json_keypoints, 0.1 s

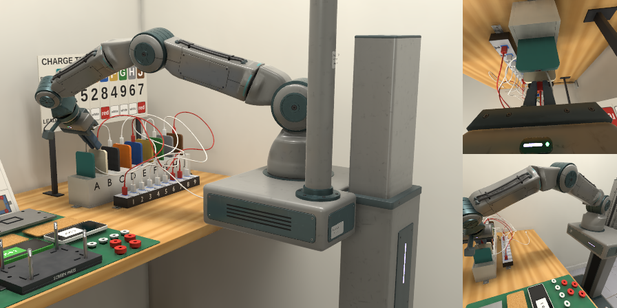R 736 35 173, 3 -67 -75, 100 5 0, 11. Base. Camera -658 1197 503, 59 -78 -20, -79 -61 0
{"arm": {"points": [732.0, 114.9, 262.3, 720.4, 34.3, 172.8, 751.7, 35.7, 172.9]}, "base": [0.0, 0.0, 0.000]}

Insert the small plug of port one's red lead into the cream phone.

{"arm": {"points": [732.5, 113.9, 263.2, 726.1, 34.5, 172.8, 746.3, 35.5, 172.8]}}
